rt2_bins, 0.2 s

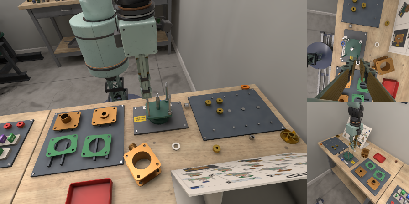R 236 -654 188, 0 0 -100, 0 -100 0, 14. Camera 234 -1087 563, 4 70 -71, 99 -12 -7

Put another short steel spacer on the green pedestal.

0 128 128 124 128 128 128 244
